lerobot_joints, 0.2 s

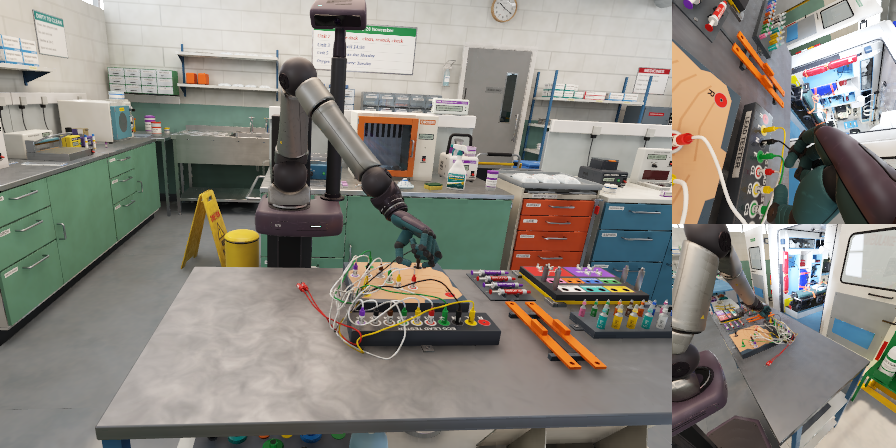R joints -7 32 33 109 52 -14 -105, 534 312 132, 50 -13 -86, 39 92 9, 11, tips 17 28 107, 17 66 108, 6 43 74, -10 41 65, -22 39 59. Torso joints 699. Base. Camera 1384 43 506, -95 9 -30, 7 100 5
{"j1.pos": -7.2, "j2.pos": 32.2, "j3.pos": 33.4, "j4.pos": 108.6, "j5.pos": 52.3, "j6.pos": -14.4, "j7.pos": -105.1, "grip.pos": 12, "thumb_x.pos": 17.3, "thumb_y.pos": 28.1, "thumb_z.pos": 106.7, "index_x.pos": 17.5, "index_y.pos": 65.9, "index_z.pos": 107.8, "middle_x.pos": 6.2, "middle_y.pos": 43.4, "middle_z.pos": 74.0, "ring_x.pos": -10.1, "ring_y.pos": 40.9, "ring_z.pos": 65.3, "little_x.pos": -21.6, "little_y.pos": 38.7, "little_z.pos": 59.5, "t1.pos": 699.5, "forward.pos": 0.0, "left.pos": 0.0, "turn_left.pos": 0.0}

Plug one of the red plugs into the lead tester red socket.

{"j1.pos": 7.3, "j2.pos": 31.6, "j3.pos": 39.3, "j4.pos": 109.3, "j5.pos": 45.3, "j6.pos": 5.2, "j7.pos": -106.9, "grip.pos": 12, "thumb_x.pos": 17.3, "thumb_y.pos": 27.5, "thumb_z.pos": 106.6, "index_x.pos": 17.3, "index_y.pos": 65.8, "index_z.pos": 108.5, "middle_x.pos": 6.1, "middle_y.pos": 43.2, "middle_z.pos": 74.2, "ring_x.pos": -10.1, "ring_y.pos": 40.1, "ring_z.pos": 65.7, "little_x.pos": -20.5, "little_y.pos": 38.6, "little_z.pos": 58.9, "t1.pos": 699.4, "forward.pos": 0.0, "left.pos": -0.1, "turn_left.pos": 0.0}
